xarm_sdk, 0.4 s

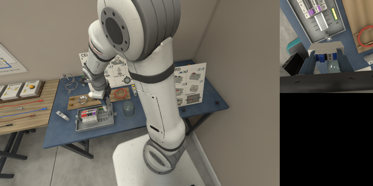R 412 188 199, 0 0 -100, 90 -43 0, 44. Base. Head -19 53. Camera -6 126 758, 57 -20 -80, -33 -94 0
arm.set_servo_cartesian([411.6, 187.6, 198.8, 179.9, -0.1, 64.3])
arm.set_gripper_position(339)
base.move(0.0, 0.0, 0.0)
head.move(-19.2, 52.8)

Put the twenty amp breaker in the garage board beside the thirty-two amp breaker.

arm.set_servo_cartesian([424.4, 261.8, 169.5, 180.0, -0.2, 82.7])
arm.set_gripper_position(254)
